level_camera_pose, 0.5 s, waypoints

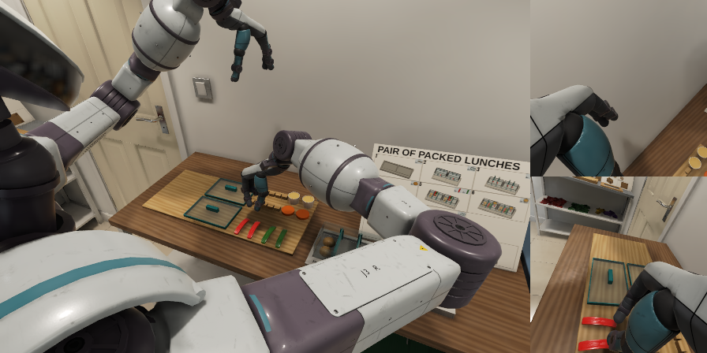R -71 601 725, -13 97 -21, -68 6 73, 4, tips 22 40 153, 24 75 154, 9 54 91. L -50 228 889, 0 100 0, -66 0 -75, 119, tips 22 14 152, 30 -130 154, 6 -130 154. Base. Camera 716, -3 57 82, 100 6 0
R482650431487597479432506573004t500500500i500500500m500500500 L488557472500600500434500425119t500500500i500500500m500500500 B500500500

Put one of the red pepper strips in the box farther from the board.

R473664436485595474416502554010t500497501i500504501m500500502
